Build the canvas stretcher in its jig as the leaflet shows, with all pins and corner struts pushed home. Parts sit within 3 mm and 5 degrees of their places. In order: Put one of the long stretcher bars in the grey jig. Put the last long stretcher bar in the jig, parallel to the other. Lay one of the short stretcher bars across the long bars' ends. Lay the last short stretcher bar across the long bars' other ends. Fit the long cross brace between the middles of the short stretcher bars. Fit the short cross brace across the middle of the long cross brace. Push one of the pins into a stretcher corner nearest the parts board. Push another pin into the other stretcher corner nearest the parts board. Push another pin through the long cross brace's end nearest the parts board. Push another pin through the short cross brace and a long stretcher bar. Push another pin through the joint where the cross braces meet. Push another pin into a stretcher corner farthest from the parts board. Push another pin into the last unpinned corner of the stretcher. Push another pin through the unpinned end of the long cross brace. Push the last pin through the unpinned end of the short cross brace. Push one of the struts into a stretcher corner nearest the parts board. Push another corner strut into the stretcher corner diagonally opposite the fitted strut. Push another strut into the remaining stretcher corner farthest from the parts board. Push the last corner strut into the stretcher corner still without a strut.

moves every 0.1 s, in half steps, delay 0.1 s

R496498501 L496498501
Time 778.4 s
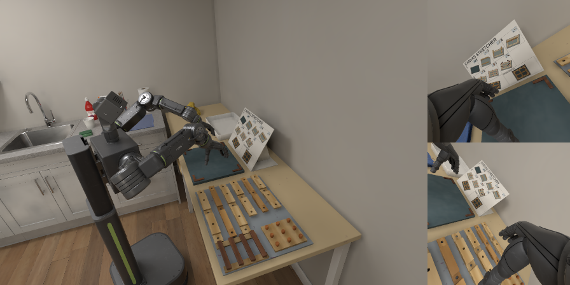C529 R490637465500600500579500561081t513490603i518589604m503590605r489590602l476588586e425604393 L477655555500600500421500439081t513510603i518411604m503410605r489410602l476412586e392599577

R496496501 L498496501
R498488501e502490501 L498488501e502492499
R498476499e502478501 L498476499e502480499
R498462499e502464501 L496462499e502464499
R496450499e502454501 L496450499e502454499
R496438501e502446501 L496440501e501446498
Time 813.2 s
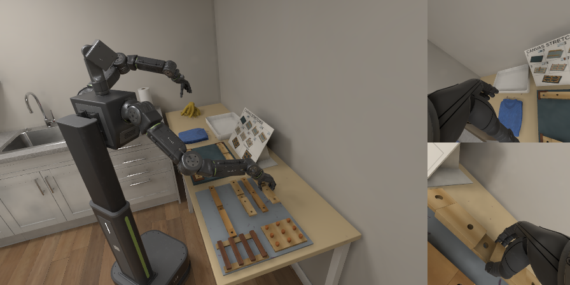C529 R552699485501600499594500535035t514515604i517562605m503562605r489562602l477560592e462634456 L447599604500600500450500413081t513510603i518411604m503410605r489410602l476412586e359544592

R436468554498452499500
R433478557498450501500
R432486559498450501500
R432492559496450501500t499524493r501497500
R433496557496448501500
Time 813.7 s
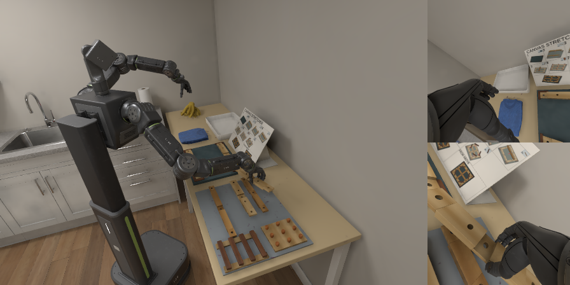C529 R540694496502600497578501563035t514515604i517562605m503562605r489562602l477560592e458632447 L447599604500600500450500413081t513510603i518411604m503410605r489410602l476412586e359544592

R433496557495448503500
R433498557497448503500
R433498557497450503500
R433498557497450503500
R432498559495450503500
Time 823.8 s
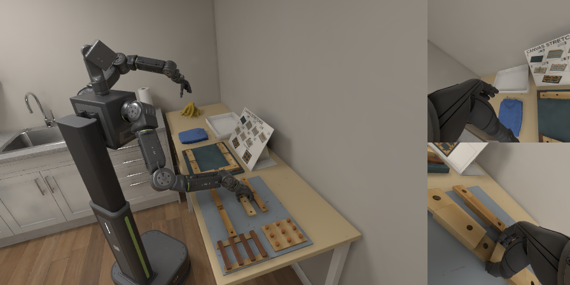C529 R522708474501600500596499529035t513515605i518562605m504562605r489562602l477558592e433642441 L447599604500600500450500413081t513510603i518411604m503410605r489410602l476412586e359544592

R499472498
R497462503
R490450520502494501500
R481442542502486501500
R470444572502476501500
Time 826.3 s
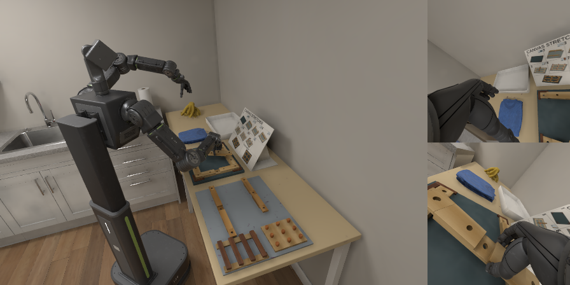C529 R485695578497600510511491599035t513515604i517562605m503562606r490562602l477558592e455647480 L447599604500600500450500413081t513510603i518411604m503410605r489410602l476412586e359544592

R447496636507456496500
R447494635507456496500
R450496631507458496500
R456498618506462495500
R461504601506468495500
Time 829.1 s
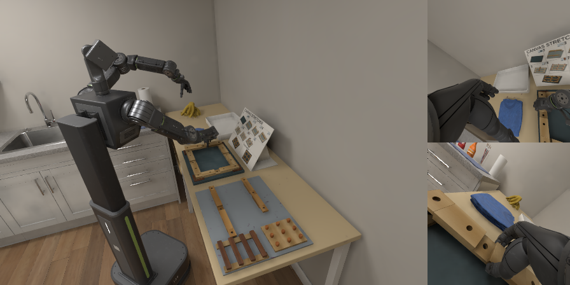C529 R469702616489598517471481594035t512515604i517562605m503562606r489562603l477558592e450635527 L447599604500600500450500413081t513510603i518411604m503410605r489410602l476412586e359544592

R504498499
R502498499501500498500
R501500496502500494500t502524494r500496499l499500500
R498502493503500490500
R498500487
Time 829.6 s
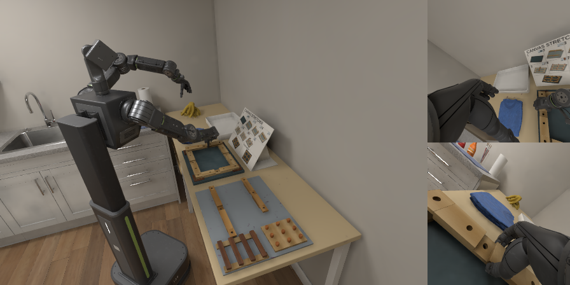C529 R470702617491598517471481594035t513514604i517562605m503562606r489562602l476558592e450633529 L447599604500600500450500413081t513510603i518411604m503410605r489410602l476412586e359544592

R498498485500500494500
R497498489487500494500l501499500
R495500496475500493500
R496506501471502491500
R495512503475502493500
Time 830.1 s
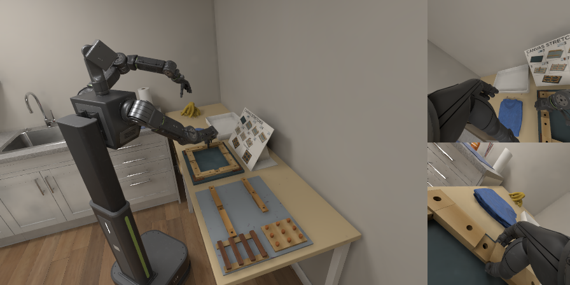C529 R471703615496599510470489595035t513514604i517562605m503562606r489562602l477557592e450635527 L447599604500600500450500413081t513510603i518411604m503410605r489410602l476412586e359544592

R496508501485500495500
hold
hold
hold
R497504495
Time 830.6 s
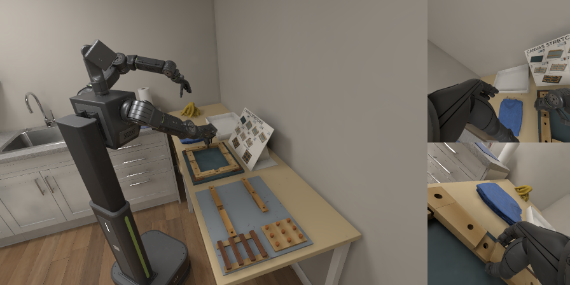C529 R471704615498600502470498595034t513514604i517561605m503561606r489561602l477557592e449630534 L447599604500600500450500413081t513510603i518411604m503410605r489410602l476412586e360544592

hold
R497500495
R497494495
R497486495
R497478495
R495474496
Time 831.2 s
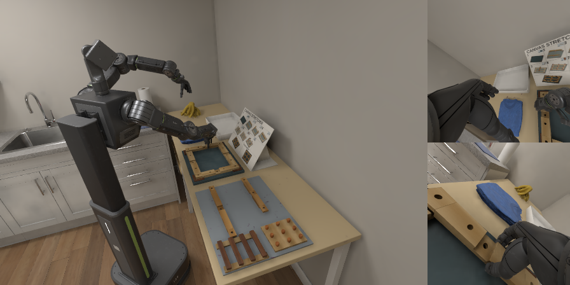C529 R471704615498600501470498595034t513514604i517561605m503562606r489561602l477557592e450631532 L447600604500600500450500413081t513510603i518411604m503410605r489410602l476412586e360544592

R494474498506500500500
R494476505510498501500
R495472511518496503500
R494472513520494504500t500524494m501493498r500497500
R495474511518494503500
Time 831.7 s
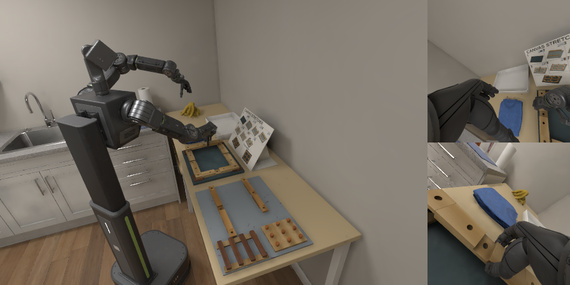C529 R470699616498600507468492595034t513514604i517561605m503562606r489561602l477557592e451633528 L447599604500600500450500413081t513510603i518411604m503410605r489410602l476412586e359544592

R496482507514496502500
hold
hold
hold
R497496497
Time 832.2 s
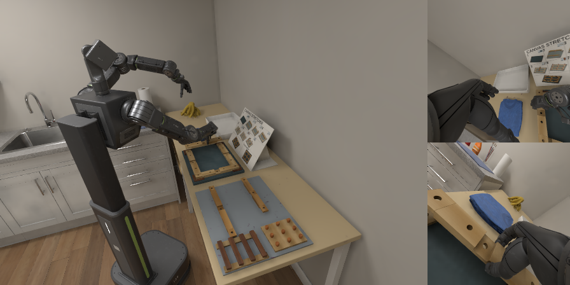C529 R470696618496599515466485593035t513514604i517561605m504562606r489562603l477557592e451635527 L447599604500600500450500413081t513510603i518411604m503410605r489410602l476412586e359544592

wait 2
R491508487502502507500
R487520480505504512500
R487528480505506512500
R491526487
R496520493
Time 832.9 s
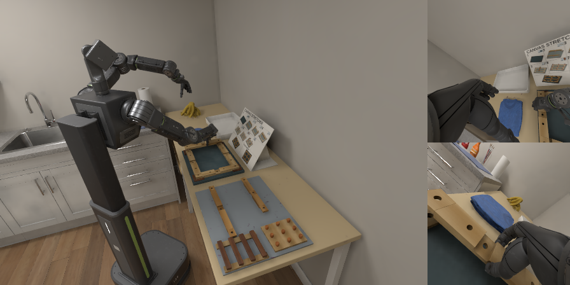C529 R469699616492598517469482593035t513514604i517561605m504562606r489562603l477557592e451636525 L447599604500600500450500413081t513510603i518411604m503410605r489410602l476412586e359544592

R499512498
R504504501
R508500502
R508496500
R505498497499500498500
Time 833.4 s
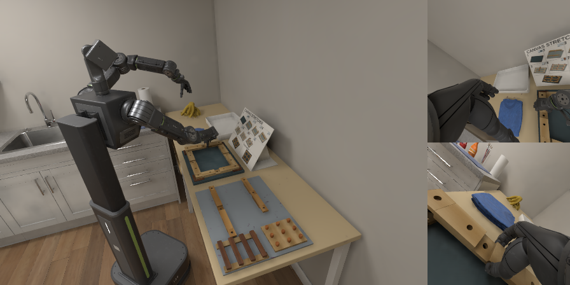C529 R469702616491598517470481593035t513514604i517561605m504562606r489562603l477557592e450635527 L447599604500600500450500413081t513510603i518411604m503410605r489410602l476412586e359544592

R501498496500500494500
R498500493502500492500
R497500489502500492500t499524494r501496499
R498500485499500496500
R497500489487500494500
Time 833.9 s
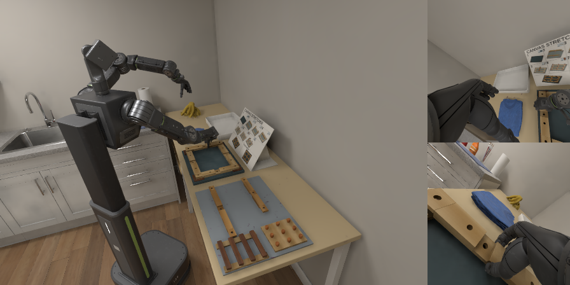C529 R471702616494598518469481593035t513514604i517561605m504562606r489562603l477557592e450636527 L447599604500600500450500413081t513510603i518411604m503410605r489410602l476412586e359544592

R497502495475500493500
R496506501473500492500
R495510503475500493500
R496508501
hold
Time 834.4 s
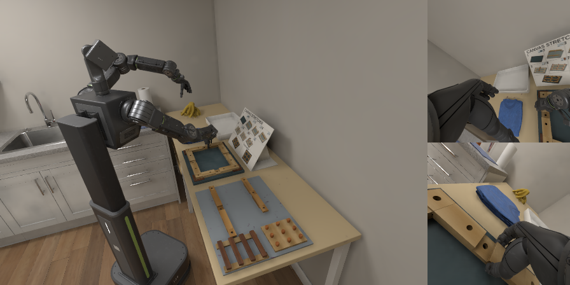C529 R471704615498600507469493595035t513514604i517561605m504562606r490561602l477557592e450633530 L447599604500600500450500413081t513510603i518411604m503410605r489410602l476412586e359544592

hold
hold
hold
R497500495t500519496i500490498m500495499r500498499
R499500496t500506499i500497499m500498499r500499500
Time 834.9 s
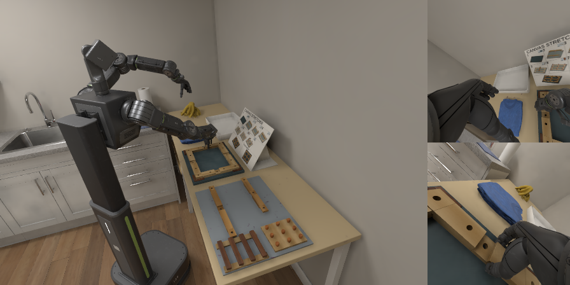C529 R471705615499600502469498595035t513514604i517561605m504562606r490562602l477557592e449630533 L447599604500600500450500413081t513510603i518411604m503410605r489410602l476412586e359544592

Rt500499500i500501500m500501500r500501500l500501500
R499500496t500499500i500501500m500501500r500501500l500502500
R499498496t500499500i500502500m500502500r500502500l500503500
R499496496t500498500i500502500m500502500r500503500l499504500
R497488495t500495500i500505500m500505500r500506500l499506500
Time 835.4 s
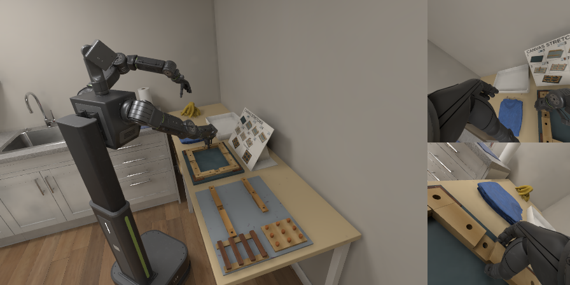C529 R471705615500600502469498595039t513512604i517564605m504564606r490564602l478558591e449629534 L447599604500600500450500413081t513510603i518411604m503410605r489410602l476412586e359544592

R497478495t499494500i500507500m500507500r500508500l499517500
R496464493t499496500l500514500
R498456485500502500500t500499500r500503500l500507499
R501448461500510500500m499501500
R506446431500520500500l500499500
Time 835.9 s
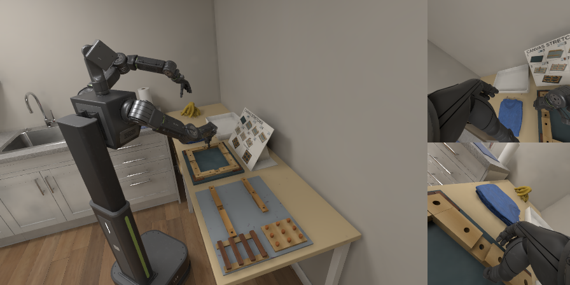C529 R471700614500600502469498595052t513507604i517571605m504571606r490572602l477574592e451633529 L447599604500600500450500413081t513510603i518411604m503410605r489410602l476412586e359544592

R510454397500528500500
R513466372500536500500
R516480356499540502500
R517490353499542502500
R517496351499542502500
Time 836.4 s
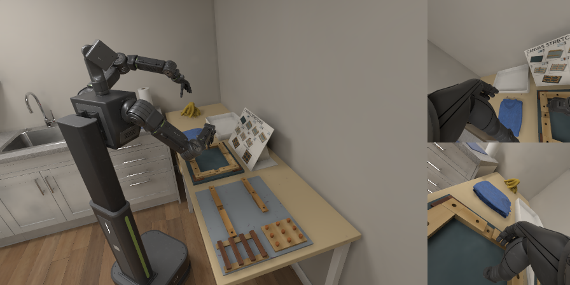C529 R474693592500600502491498600052t513507604i517571605m503571606r490572602l477573592e457643501 L447599604500600500450500413081t513510603i518411604m503410605r489410602l476412586e359544592

R517498351499542502500
R517500351498542501500
R519500351498542501500
R519500351498542501500
R520500349498542499500
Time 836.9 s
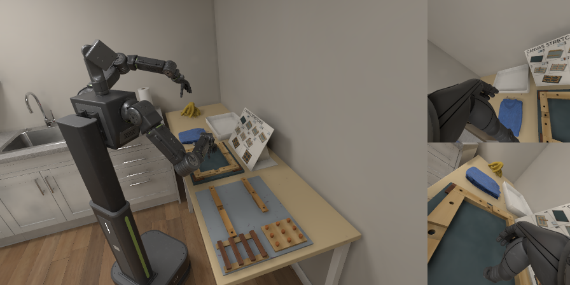C529 R478692562500600502520499598052t513507604i517571605m503571606r490572602l477573592e456645470 L447599604500600500450500413081t513510603i518411604m503410605r489410602l476412586e359544592

R520500349498542499500
R519500351498542499500
R521500352498542499500
R522500350498542499500
R522500350498542499500
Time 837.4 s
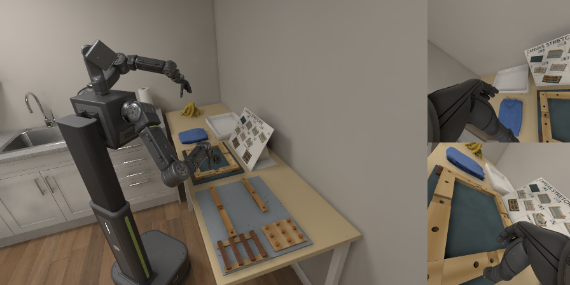C529 R482692533500600502547499588052t513507604i517571605m503571606r490572602l477573592e447638444 L447599604500600500450500413081t513510603i518411604m503410605r489410602l476412586e359544592

R520500347498544499500
R520500347498544499500
R520500347498544499500
R520500347498544499500
R520500347496544499500
